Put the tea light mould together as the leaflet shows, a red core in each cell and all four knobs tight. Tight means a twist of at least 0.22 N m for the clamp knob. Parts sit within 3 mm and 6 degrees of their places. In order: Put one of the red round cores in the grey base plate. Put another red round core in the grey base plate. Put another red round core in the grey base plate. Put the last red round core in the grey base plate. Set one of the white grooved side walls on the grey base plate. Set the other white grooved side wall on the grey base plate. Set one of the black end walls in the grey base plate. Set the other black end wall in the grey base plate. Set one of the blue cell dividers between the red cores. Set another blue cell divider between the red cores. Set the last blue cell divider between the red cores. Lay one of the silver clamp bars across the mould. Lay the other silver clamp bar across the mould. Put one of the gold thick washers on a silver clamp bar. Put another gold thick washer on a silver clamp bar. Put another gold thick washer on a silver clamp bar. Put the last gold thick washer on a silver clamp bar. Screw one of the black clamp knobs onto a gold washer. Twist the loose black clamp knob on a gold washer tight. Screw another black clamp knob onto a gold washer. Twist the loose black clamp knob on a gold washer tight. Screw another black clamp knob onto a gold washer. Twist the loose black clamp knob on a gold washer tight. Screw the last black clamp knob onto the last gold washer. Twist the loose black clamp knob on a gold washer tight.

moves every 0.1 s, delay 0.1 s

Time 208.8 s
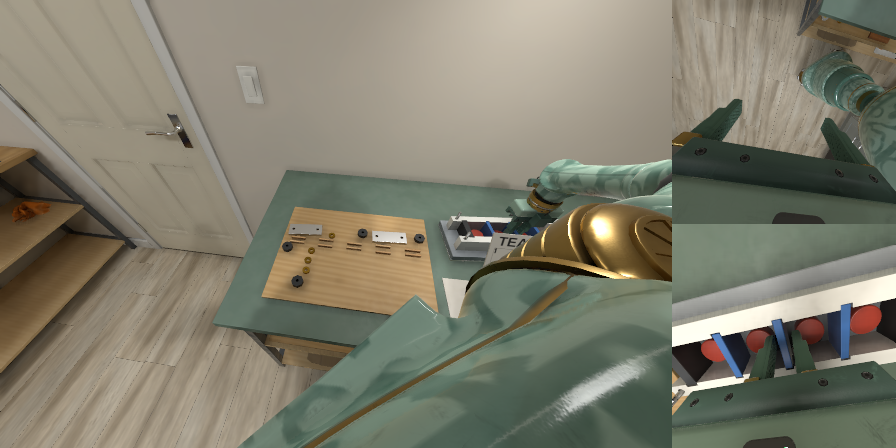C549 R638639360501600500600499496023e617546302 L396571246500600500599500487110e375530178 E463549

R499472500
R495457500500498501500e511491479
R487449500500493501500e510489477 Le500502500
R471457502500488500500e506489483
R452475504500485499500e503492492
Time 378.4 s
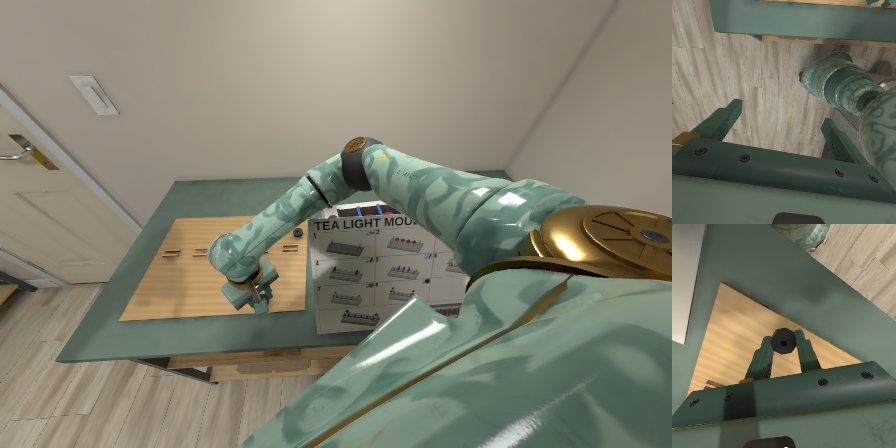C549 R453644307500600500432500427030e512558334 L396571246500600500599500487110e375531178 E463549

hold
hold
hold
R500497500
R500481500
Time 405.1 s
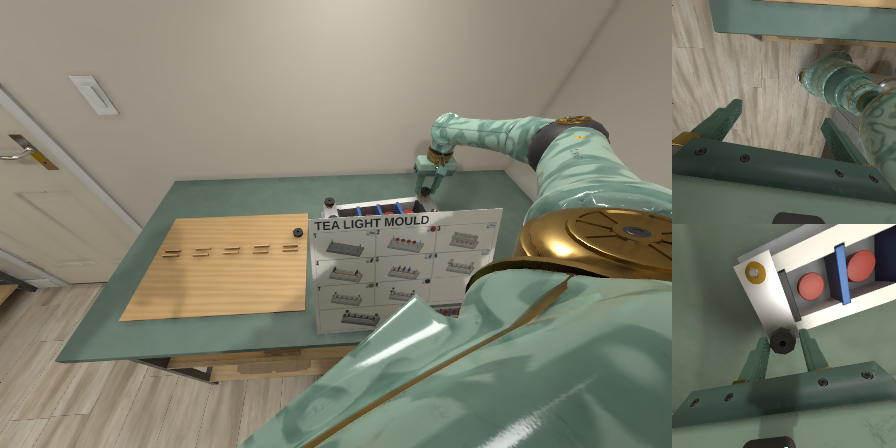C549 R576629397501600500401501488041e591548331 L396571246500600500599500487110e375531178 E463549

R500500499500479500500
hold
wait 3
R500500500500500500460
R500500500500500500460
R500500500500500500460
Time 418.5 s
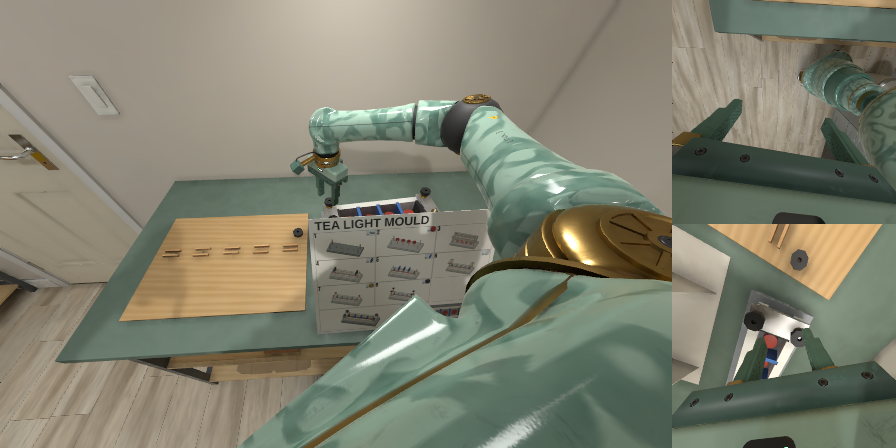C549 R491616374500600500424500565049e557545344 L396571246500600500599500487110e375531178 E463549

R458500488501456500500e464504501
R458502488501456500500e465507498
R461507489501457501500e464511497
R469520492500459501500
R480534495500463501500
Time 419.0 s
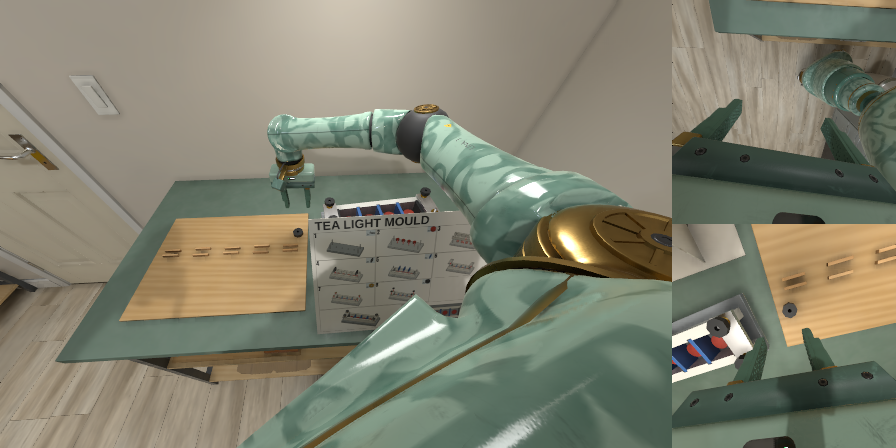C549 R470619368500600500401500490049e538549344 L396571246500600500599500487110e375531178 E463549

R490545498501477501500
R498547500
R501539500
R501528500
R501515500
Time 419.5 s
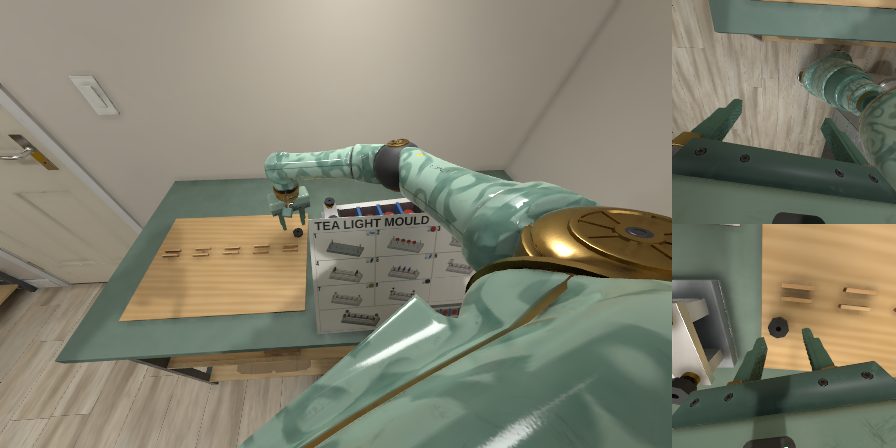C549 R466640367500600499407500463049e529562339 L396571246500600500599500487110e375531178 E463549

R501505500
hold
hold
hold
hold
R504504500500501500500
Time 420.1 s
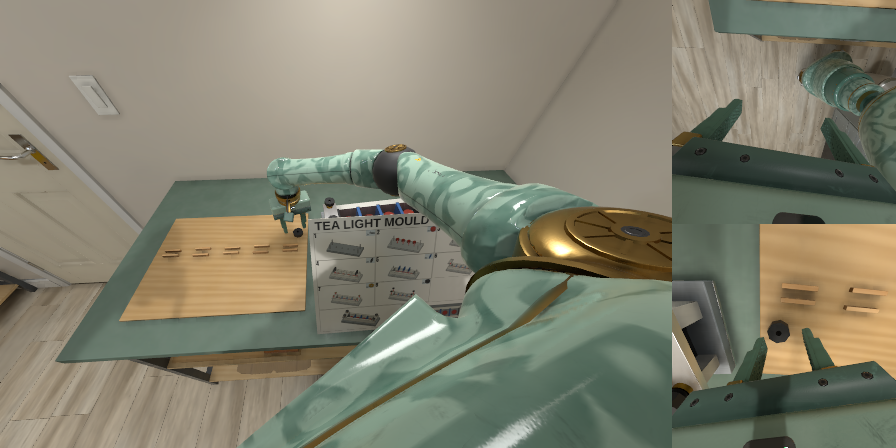C549 R466642367500600500407500463049e529564339 L396571246500600500599500487110e375531178 E463549

R507508500
R506510500500501500500
R502511500
R500511499
R500510499
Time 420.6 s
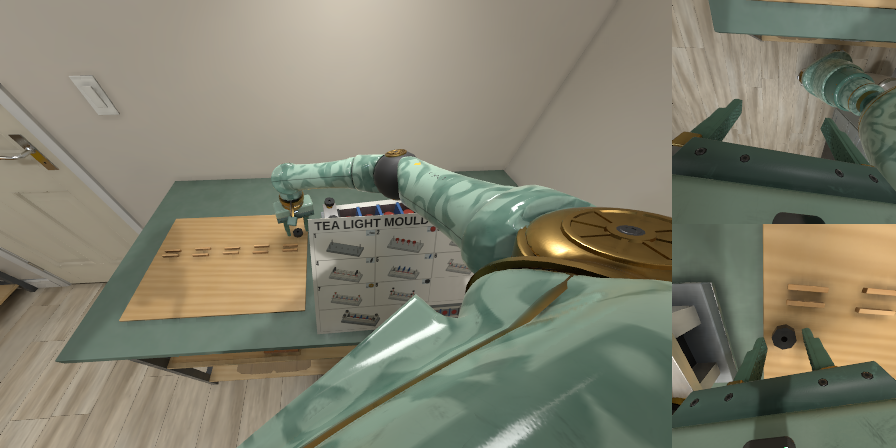C549 R468647367500600500407500464049e529566338 L396571246500600500599500487110e375531178 E463549

R500506500
hold
hold
R501499500500500500460
R501499500500500500460
R500499500500500500462
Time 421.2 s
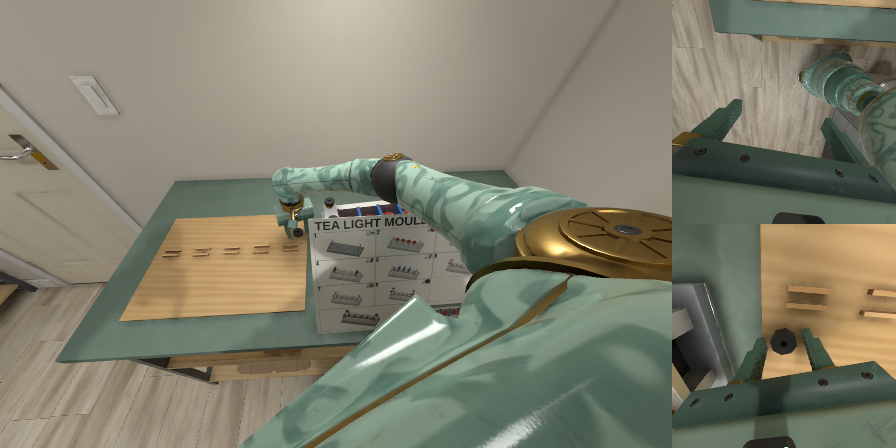C549 R468649367500600500407500464038e528568337 L396571246500600500599500487110e375531178 E463549

hold
hold
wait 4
R500482499
R500463499e511478511
R501447500e512469513
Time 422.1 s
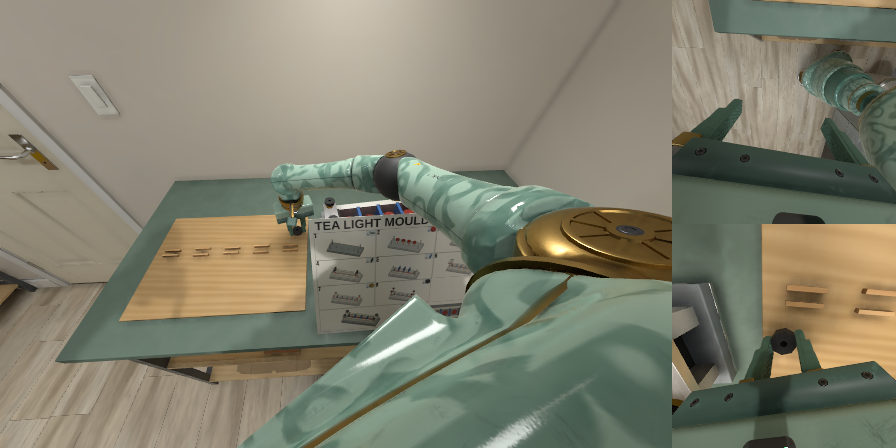C549 R468644367500600500407500464030e529566338 L396571246500600500599500487110e375531178 E463549

R503441500
R512441500499499499500
R524449501499498499500
R542468503499497500500
R556488504499497500500
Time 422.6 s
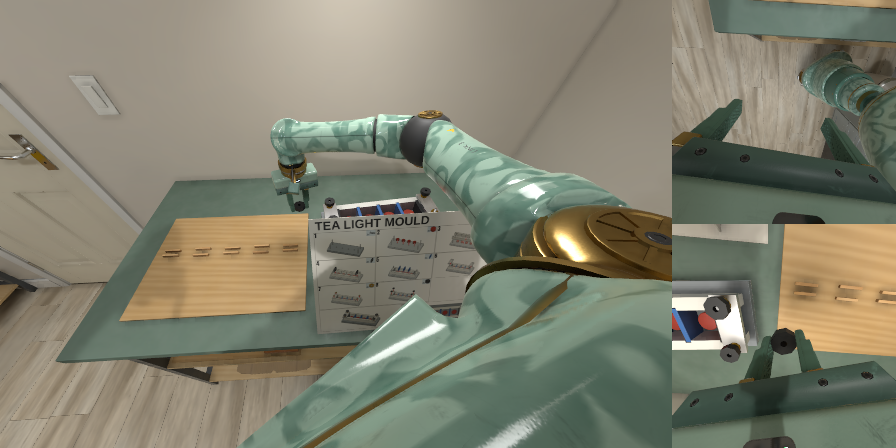C549 R474617368499600501407500463030e540551344 L396571246500600500599500487110e375531178 E463549

R564499504499497499500
R565502505500497499500
R564503505500496500500
R564503505499496500500
R564503504499497499500
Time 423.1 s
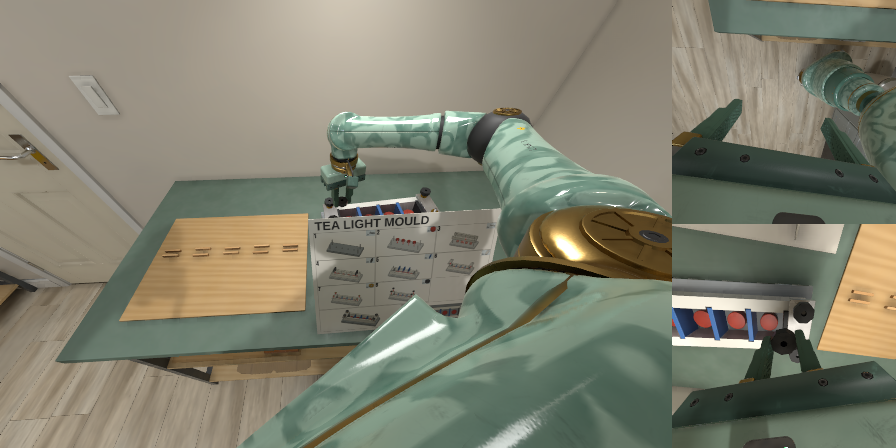C549 R507617371499600501410500457030e570549341 L396571246500600500599500487110e375531178 E463549

R563502504500497499500
R564502505500497500500
R564503505500497500500
R563503505500496500500
R563502505500496499500
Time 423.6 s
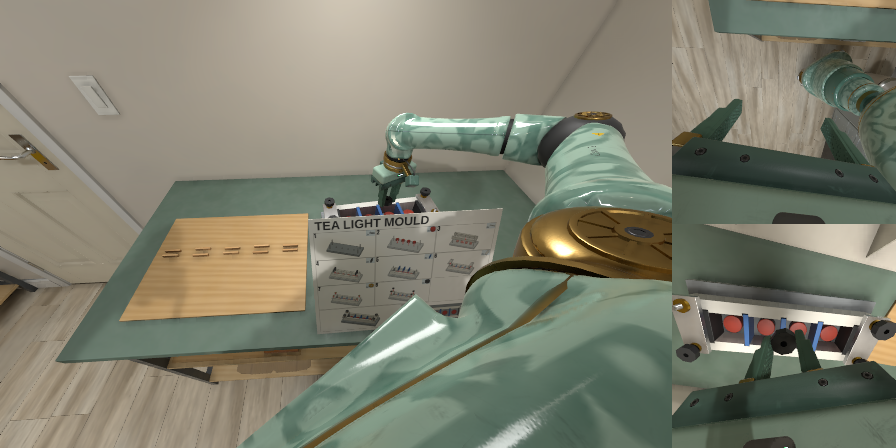C549 R541618374500600500413500452030e593546330 L396571246500600500599500487110e375531178 E463549

R562502504500497499500
R559502504500498500500
R552502504500498500500
R543502503500498499500
R532501503500498499500
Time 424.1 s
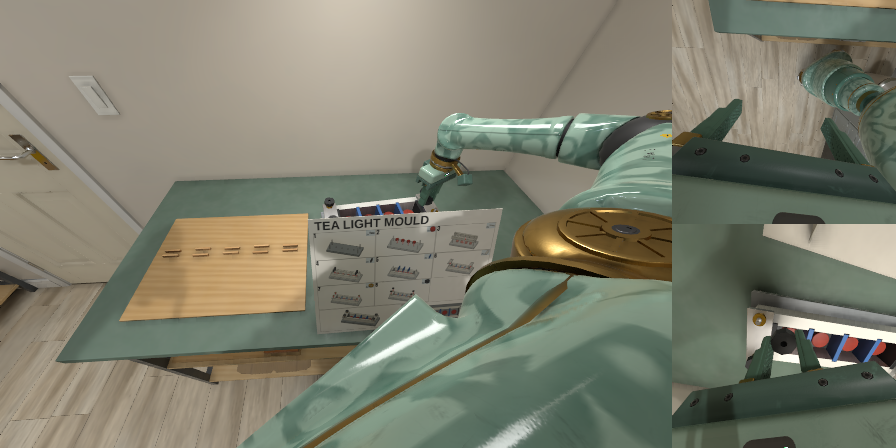C549 R571620376500600500415500447030e606541318 L396571246500600500599500487110e375531178 E463549

R521500502
R511500500
hold
hold
hold
R500504500
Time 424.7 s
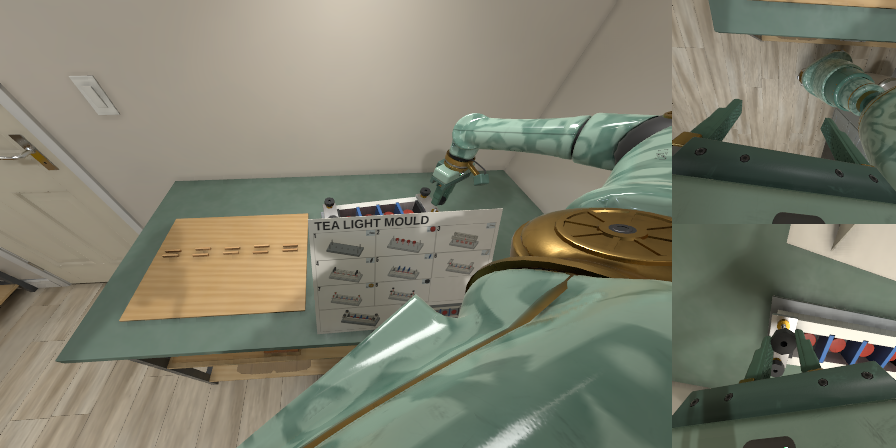C549 R579620377500600500416500446030e608539316 L396571246500600500599500487110e375531178 E463549

R501509500
R501510500
R500509500501499500500
R500508500
R500506499500500500500
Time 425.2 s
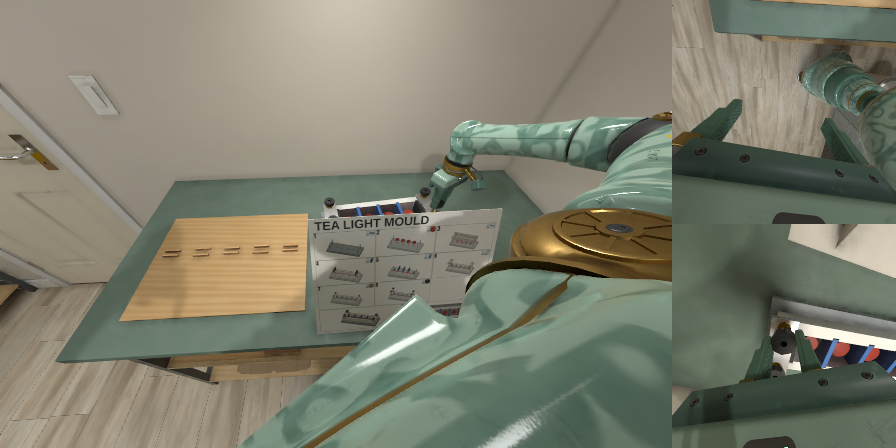C549 R579625377500600500416500445030e608540317 L396571246500600500599500487110e375531178 E463549

R500505500
R500505500
R500505500
R500505500
R500503500
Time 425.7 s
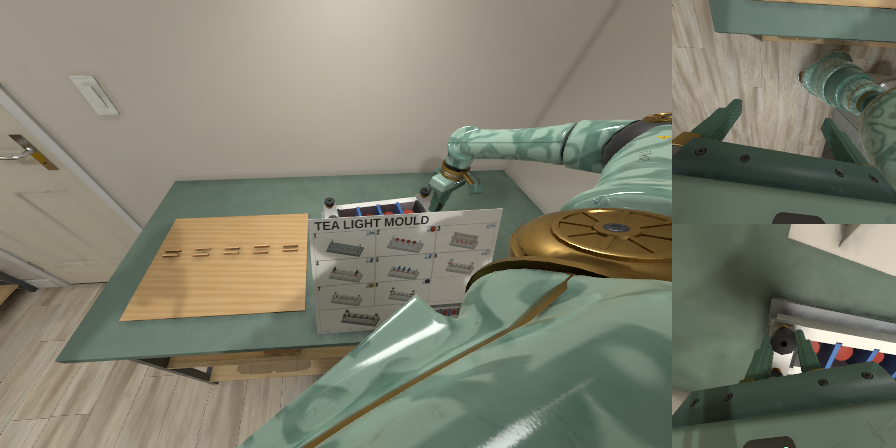C549 R579628377500600500416500445030e607541318 L396571246500600500599500487110e375531178 E463549

hold
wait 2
R500501500500504500500
R500501500500522500500
R500501500500541500500
R500501500500551500500
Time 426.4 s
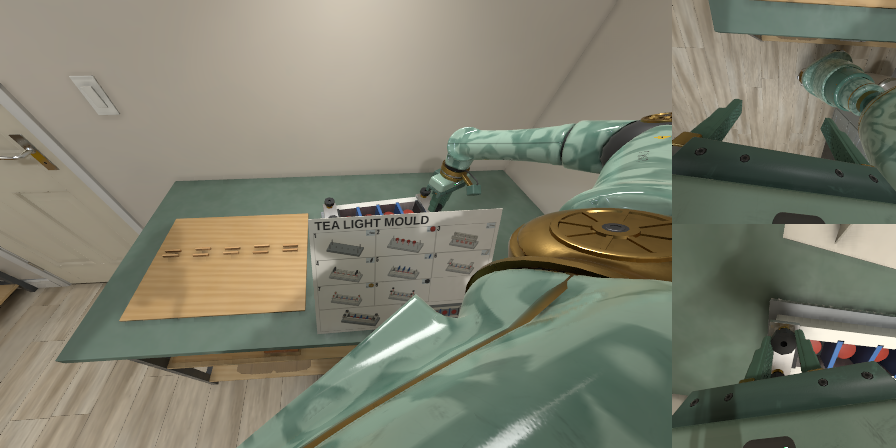C549 R579628377500600500410500457030e607541318 L396571246500600500599500487110e375531178 E463549

R500501500500554501500
R499501500500554501500
R499501500500554501500
R499501500500554501500
R499501500500554501500
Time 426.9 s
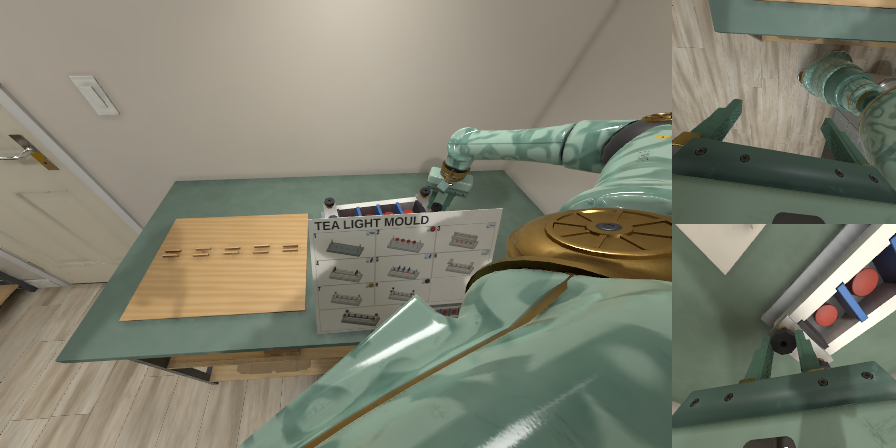C549 R579628377501600500413500549030e607541318 L396571246500600500599500487110e375531178 E463549

R499501500500554501500
R499501500500554501500
R499501501500554501500
R498501501500553501500
R498501501500554501500
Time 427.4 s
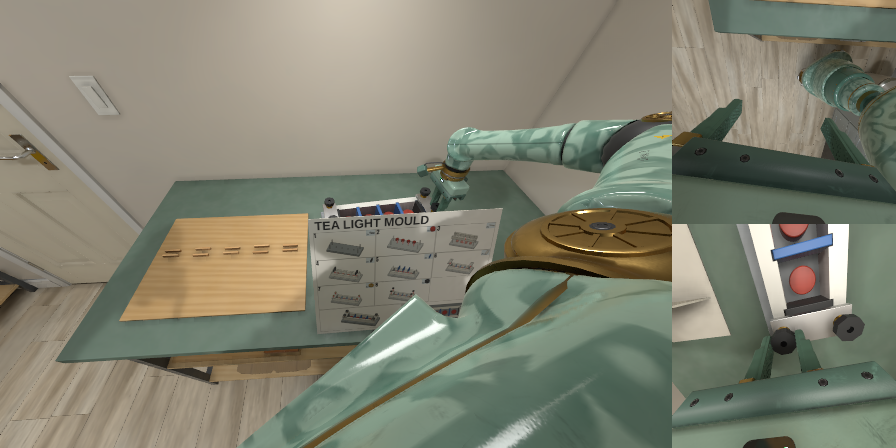C549 R580628377501600500492500600030e607541318 L396571246500600500599500487110e375531179 E463549

R498501501500554501500
R499501501500554501500
R499501501501554501500
R499501502501554501500
R499501502500554502500
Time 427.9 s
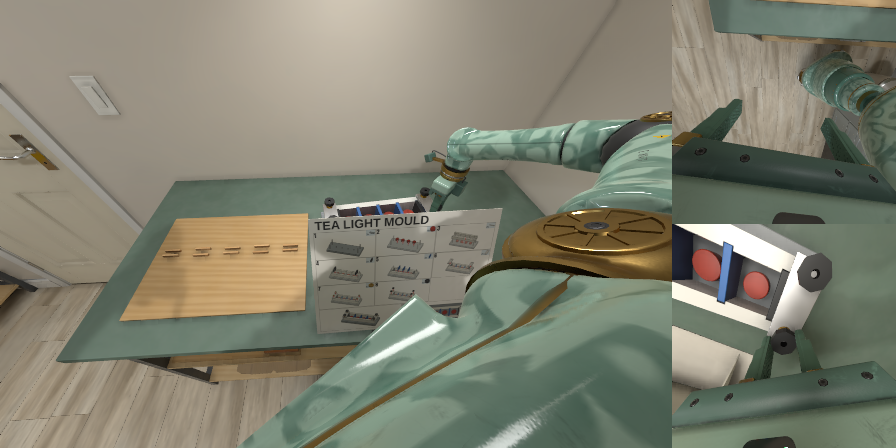C549 R580628376501600500578499562030e607541318 L396571246500600500599500487110e375531179 E463549

R499501502501554501500
R499501502501554501500
R499501502501554501500
R499501502501554501500
R500501502501554501500
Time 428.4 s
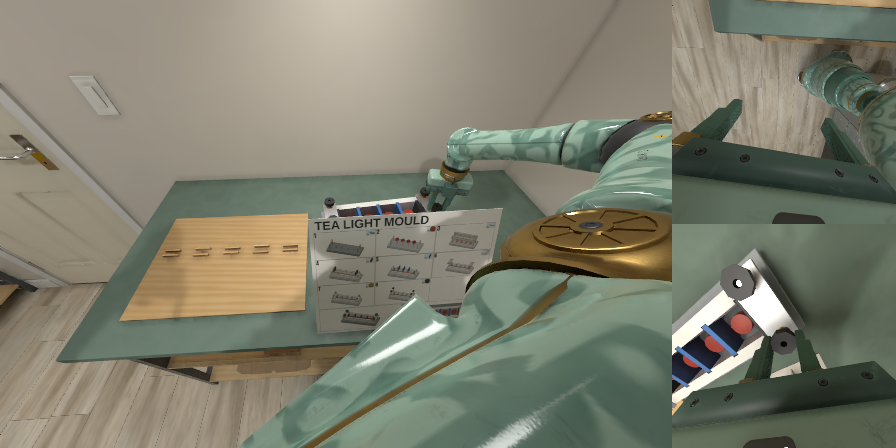C549 R579628376501600499595499469030e607541318 L396571246500600500599500487110e375531179 E463549

R500500502501554501500
R500500502501554501500
R500500502501554501500
R500500502501554501500
R500500501501550501500
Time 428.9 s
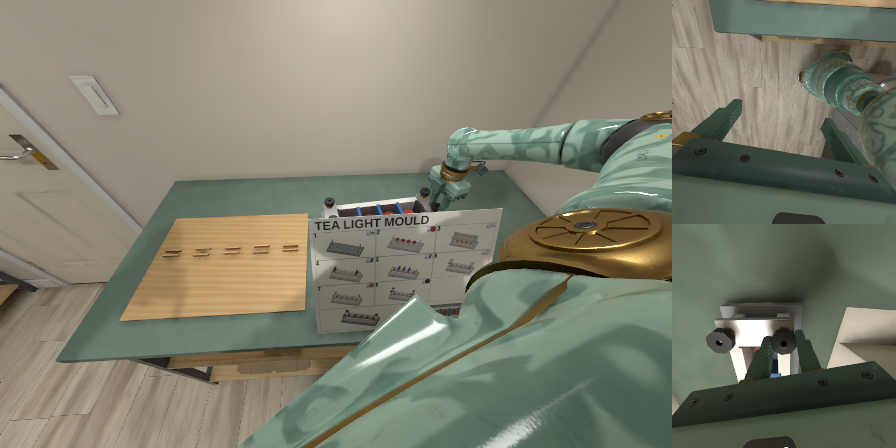C549 R579628376501600499527499404030e607541318 L396571246500600500599500487110e375531178 E463549

R500500501501532501500
R500500501501513500500
hold
hold
R500500501501500500511
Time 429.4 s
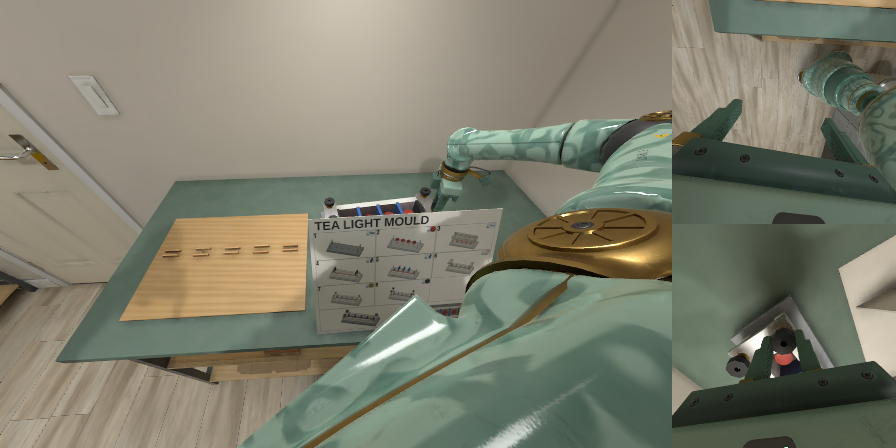C549 R579628376500600499479499402030e607541318 L396571246500600500599500487110e375531178 E463549

hold
hold
hold
R500500499500496500500
R500500500500478500500
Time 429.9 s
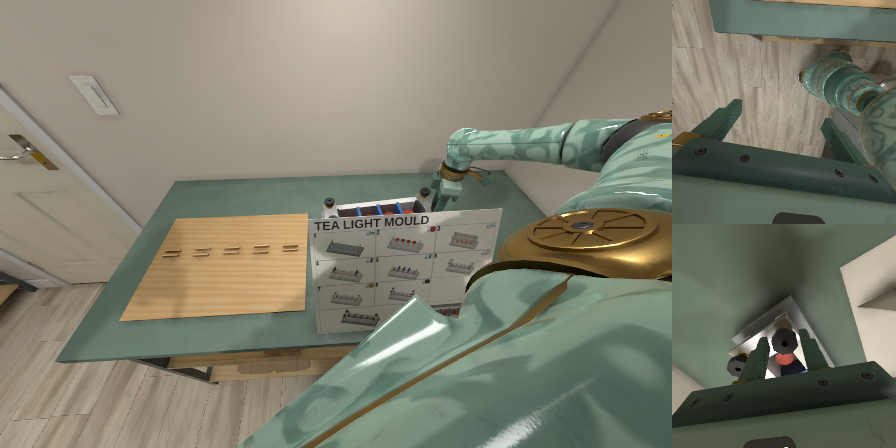C549 R579628377501600500480500402041e607540318 L396571246500600500599500487110e375531178 E463549

R500500500500458500500
R500499500500449500500
R500499499500447500500
R500500499500447500500
R500500500500447500500
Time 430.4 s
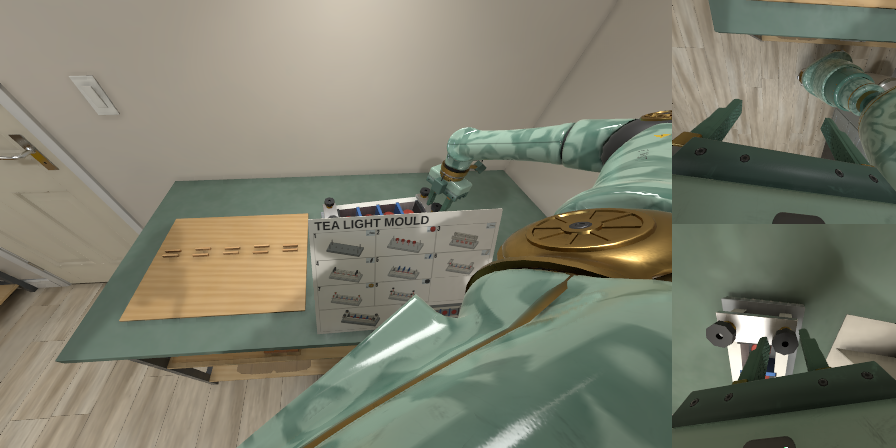C549 R579628377500600500556500417041e607540318 L396571246500600500599500487110e375531178 E463549

R500500500501447500500
R501500500501446500500
R501499500500446499500
R500499500500447499500
R500500500500447500500
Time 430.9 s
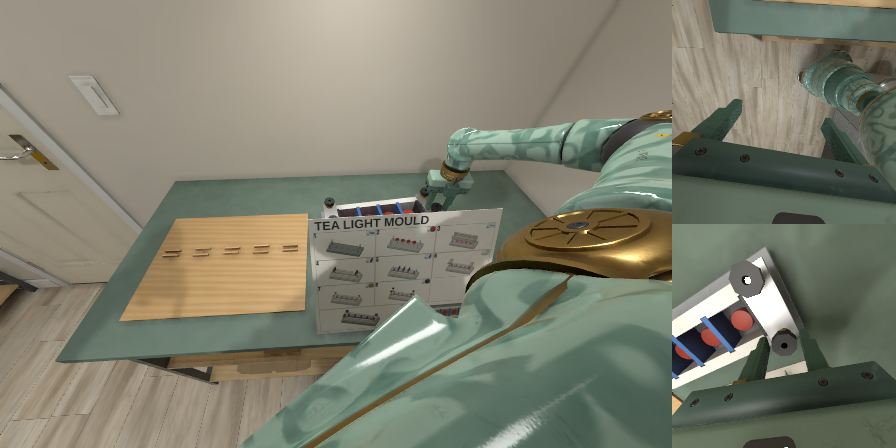C549 R579628377500600500600500500041e606540318 L396571246500600500599500487110e375531178 E463549

R500500499500447500500
R500500499501447500500
R500500500501447500500
R500499500500446499500
R500499500500447499500
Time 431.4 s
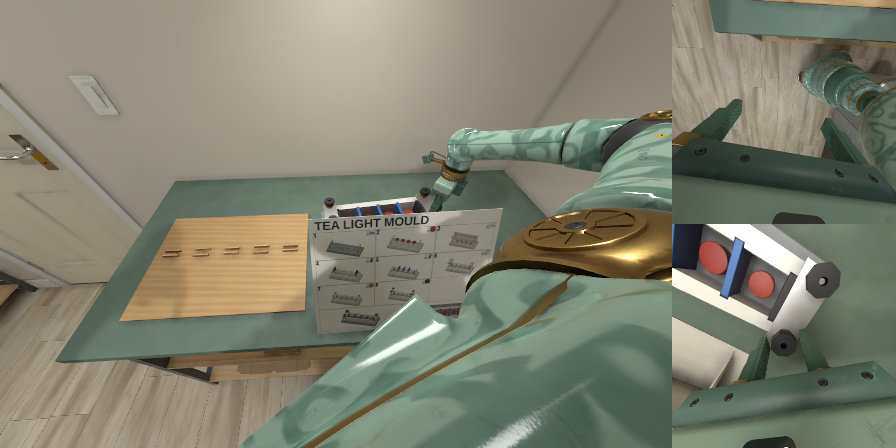C549 R579628377500600500556500583041e607540318 L396571246500600500599500487110e375531178 E463549

R500500500501447500500
R500500500501447500500
R500500499500447500500
R500500499500447500500
R501500500501447500500
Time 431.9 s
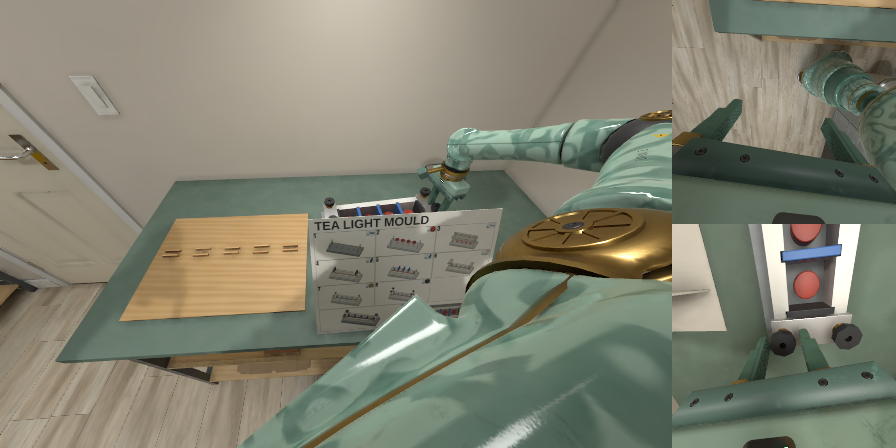C549 R579628377500600499462500592041e606540318 L396571246500600500599500487110e375531178 E463549

R501499500501446500500
R500499500501446499500
R500499500501447499500
R500500500500447500500
R500500499500447500500
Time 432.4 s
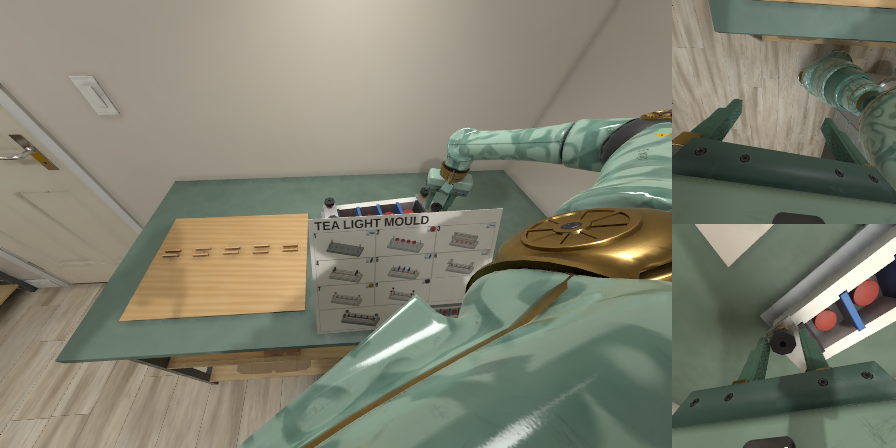C549 R579628377500600500402500519041e607540318 L396571246500600500599500487110e375531178 E463549

R500500499500447500500
R500500500501450500500
R500501500500468500500
hold
hold
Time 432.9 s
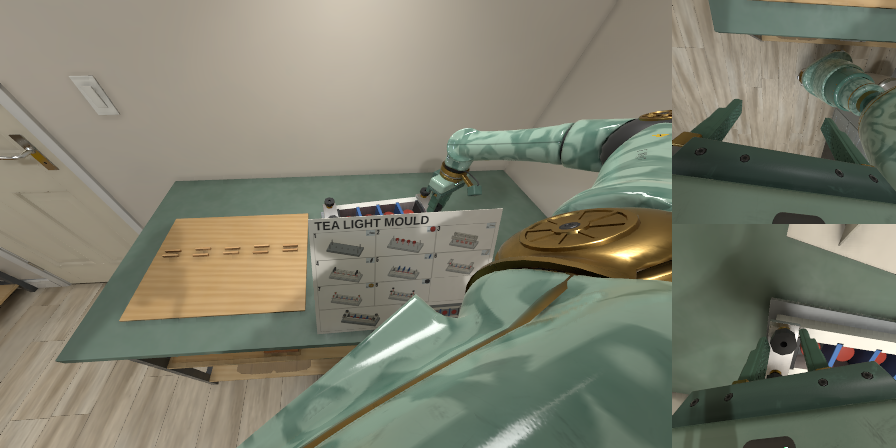C549 R579629377500600499416500445041e606540318 L396571246500600500599500487110e375531178 E463549

hold
R500499500501500500460
R500499500501500500460
R500500499500500500469
hold
R500500499500512500500
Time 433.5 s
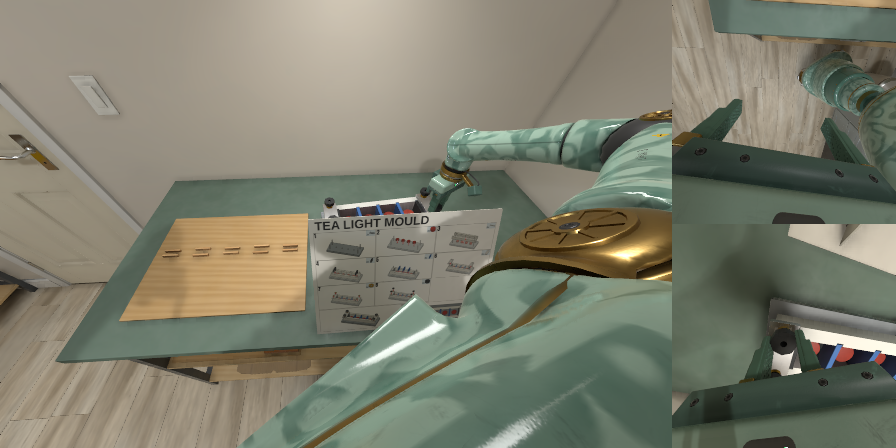C549 R579629377500600500416500445030e606540318 L396571246500600500599500487110e375531178 E463549

R500500499500533500500
R500500499499548500500
R500499499499553500500
R500499499500553501500
R499499499499553501500
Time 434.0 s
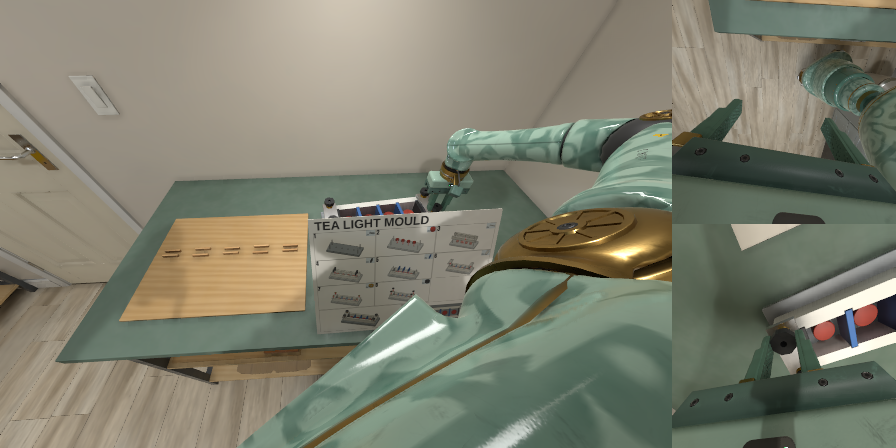C549 R579629377500600500401500512030e606540318 L396571246500600500599500487110e375531178 E463549

R499499499499553501500
R499499499500554501500
R498499499499554501500
R498499500500553501500
R498499500500553501500
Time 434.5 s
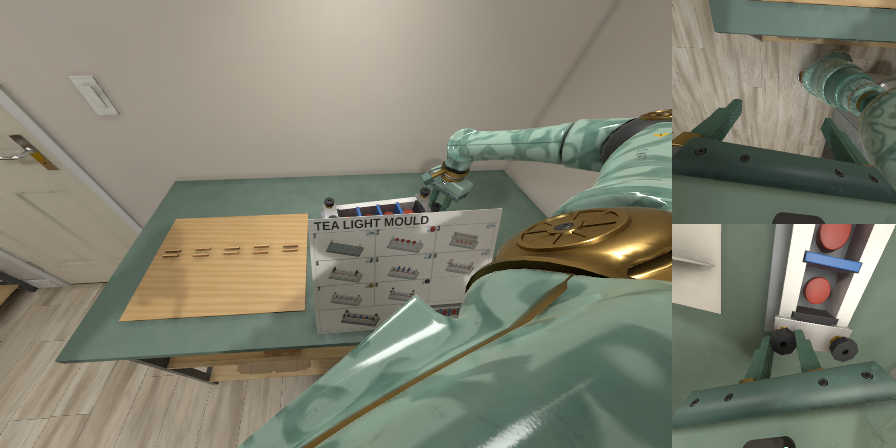C549 R580629376501600500455501589030e606540318 L396571246500600500599500487110e375531178 E463549

R498499500500553502500
R498499501500554502500
R498499501500554502500
R498499501500554501500
R498499502500553501500
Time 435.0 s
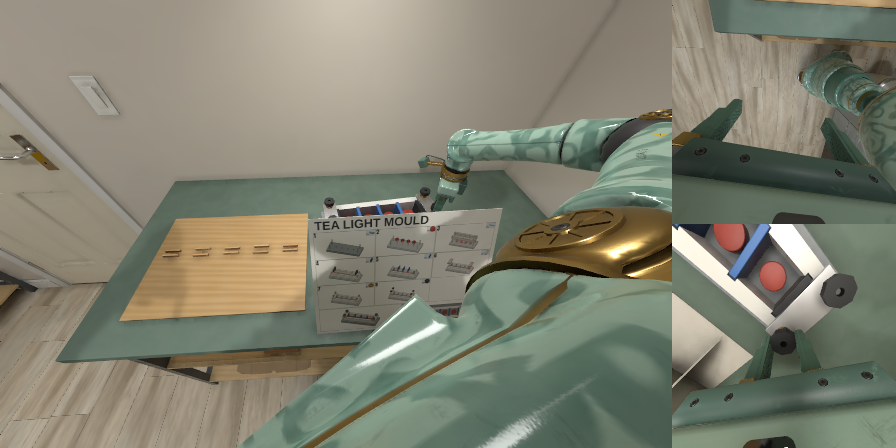C549 R580629376501600499549500587030e606540318 L396571246500600500599500487110e375531179 E463549

R498499502501553501500
R498499502501553501500
R498499503501554501500
R499499503501554501500
R499499503501553501500
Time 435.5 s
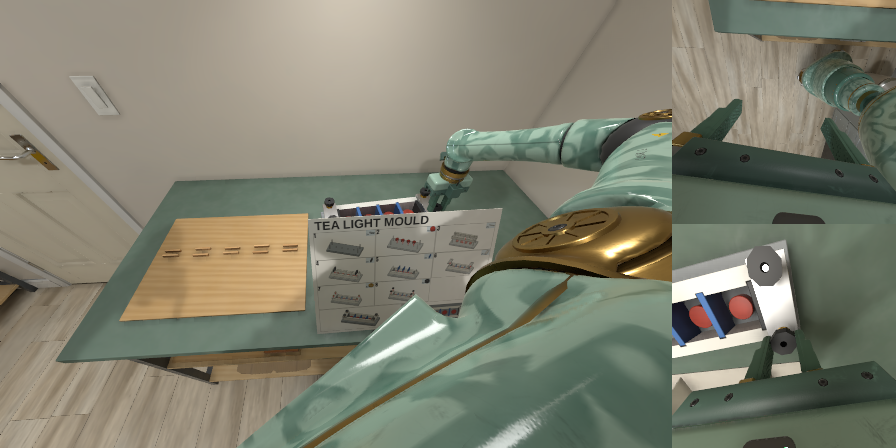C549 R579629376501600499600499507030e606540319 L396571246500600500599500487110e375531179 E463549

R499499503501553501500
R500499503501554501500
R500499503501554501500
R500499503501554501500
R500499503501554500500
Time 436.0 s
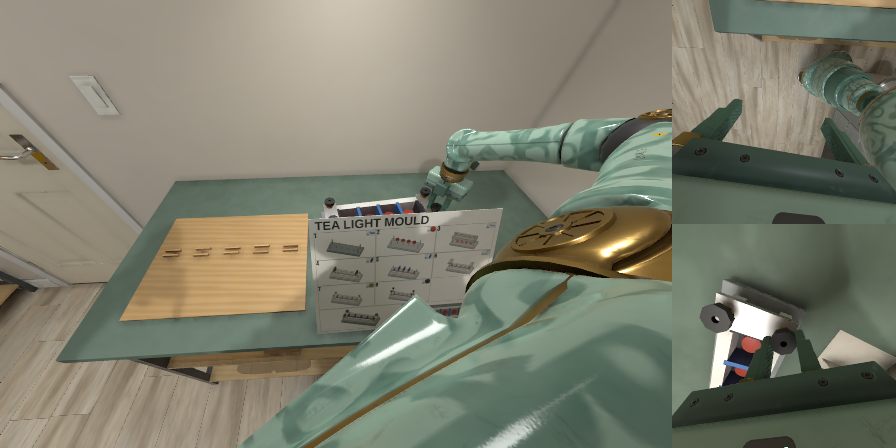C549 R579629376500600499562499421030e606540319 L396571246500600500599500487110e375531179 E463549

R501499502501553500500
R501499502501553501500
R501498502501542500500
R501498501501521500500
hold
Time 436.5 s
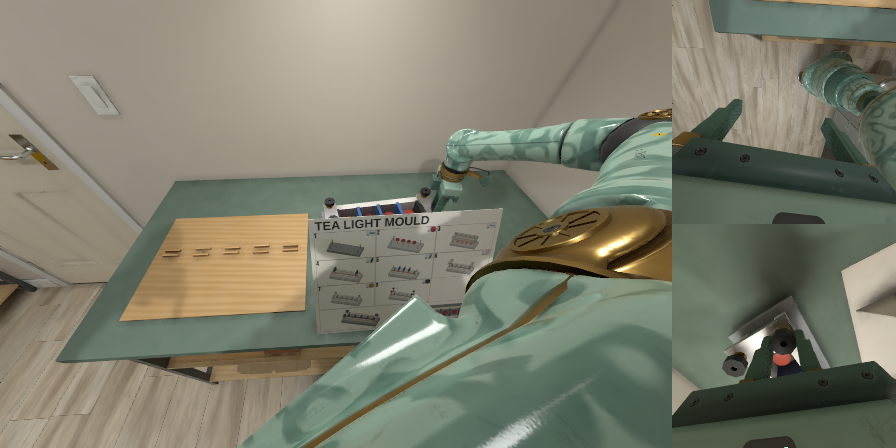C549 R579629376500600499481499402030e606540318 L396571246500600500599500487110e375531178 E463549

hold
R501498501501500500511
hold
hold
hold
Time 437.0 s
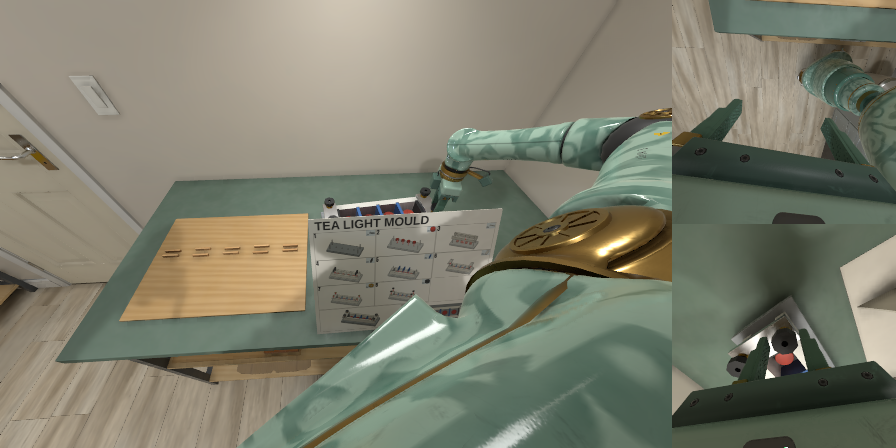C549 R579628377500600500479500402041e606540318 L396571246500600500599500487110e375531178 E463549

R500500500500496500500
R500500499500478500500
R500500499500459500500
R500500500500449500500
R500500500500447500500
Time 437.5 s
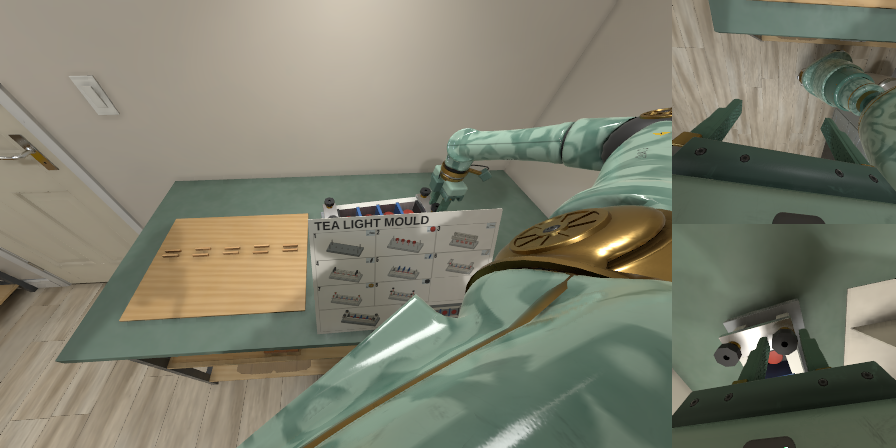C549 R579629377500600500519500402041e606540318 L396571246500600500599500487110e375531178 E463549

R500500500501446500500
R500499500501446500500
R501499499500447499500
R500500499500447499500
R500500500500447500500
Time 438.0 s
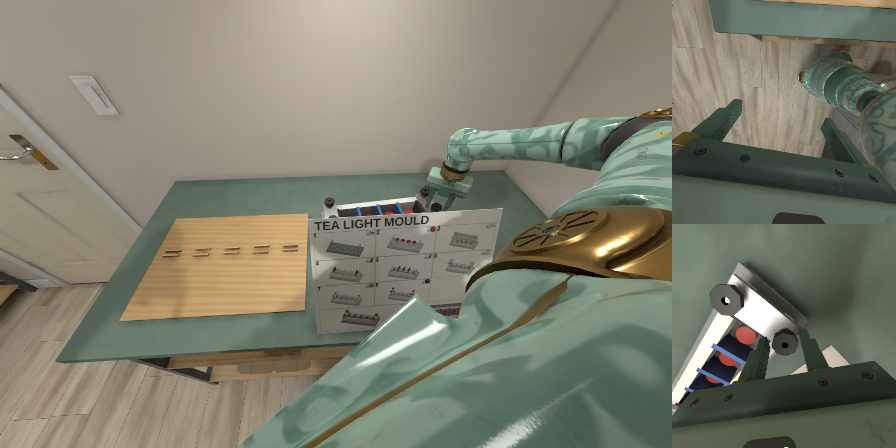C549 R579629377500600500592500462041e606540318 L396571246500600500599500487110e375531178 E463549

R500500500500447500500
R500499500501447500500
R500499499501446500500
R501500500500447499500
R500500500500447499500
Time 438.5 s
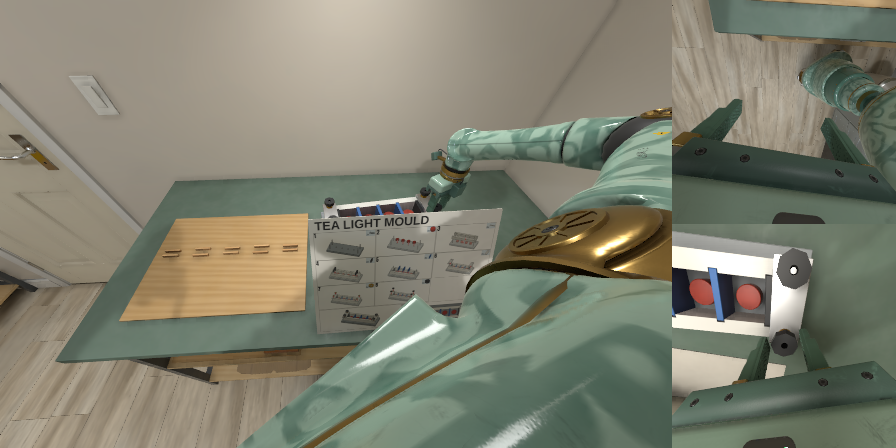C549 R579629376500600500583500556041e606540318 L396571246500600500599500487110e375531178 E463549

R500500500501447500500
R500499499501447500500
R500499499500446500500
R500499500500446499500
R500500500501447500500
